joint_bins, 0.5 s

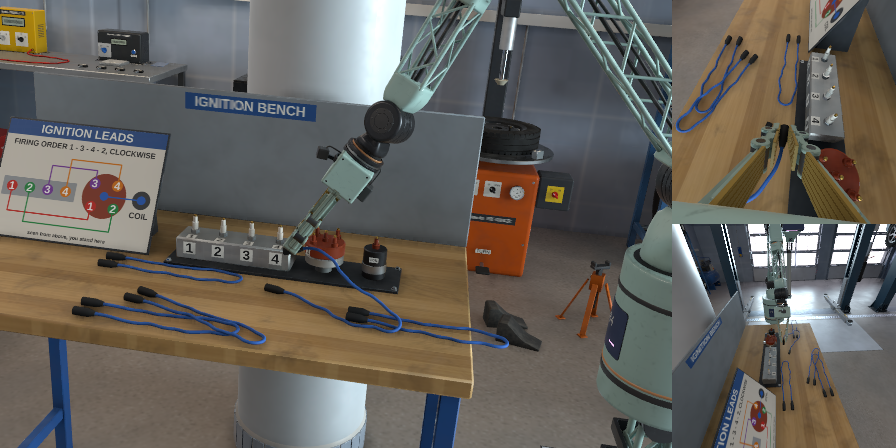R joints -8 37 117 31 -7 -23, 877 102 113, 54 1 -84, 0 -100 -1, 16. Torso joints 162. Base. Camera 604 1558 692, 12 -93 -34, -99 -15 7

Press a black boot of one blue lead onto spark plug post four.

138 129 89 68 208 124 0 128 128 128 128
